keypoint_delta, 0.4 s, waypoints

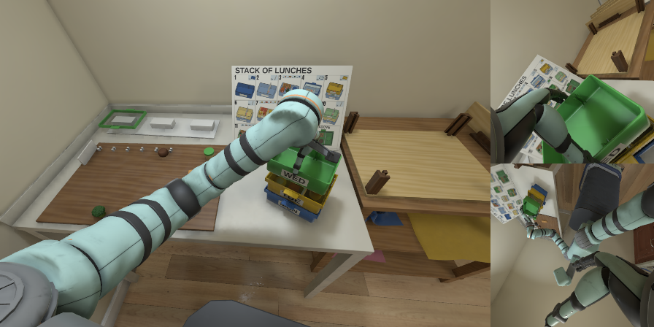R 456 -59 -126, -69 -41 59, -59 80 -13, 81, tips 13 -10 103, 18 89 104, 3 90 105. L 137 379 352, -1 100 0, -53 0 -85, 81, tips 13 21 98, 18 -99 99, 3 -98 101. Base. Head 16 42. Camera 571, -3 75 66, 100 4 0

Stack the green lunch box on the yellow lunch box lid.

R499499500499501501500501501 L506515498498501503504501499t500489504i500510504m501505501 B500500500 E497497
